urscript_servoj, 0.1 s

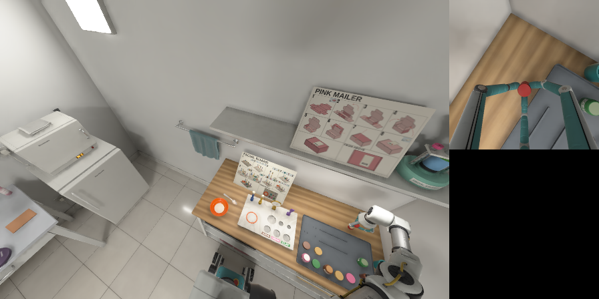R joints 84 56 -113 35 -77 55 -17, 639 -680 88, 19 -22 -96, -98 2 -20, 24, tips 0 -17 199, 16 10 199, -17 11 199. Torso joints 439. Base. Camera 57 16 1162, 62 25 -74, 36 -93 -1
servoj([1.4599, 0.9825, -1.9734, 0.6165, -1.3442, 0.9604, -0.3008])
rq_move(220)
set_thumb([0.000, -0.017, 0.199])
set_index([0.016, 0.010, 0.199])
set_middle([-0.017, 0.011, 0.199])
set_torso([0.439])
set_base([0.000, 0.000, 0.0000])

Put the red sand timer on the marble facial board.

servoj([1.5644, 1.1324, -1.9833, 0.9458, -1.4365, 0.9408, -0.4337])
rq_move(241)
set_thumb([0.000, -0.005, 0.195])
set_index([-0.001, -0.001, 0.193])
set_middle([0.000, 0.000, 0.192])
set_torso([0.440])
set_base([0.000, 0.000, 0.0003])
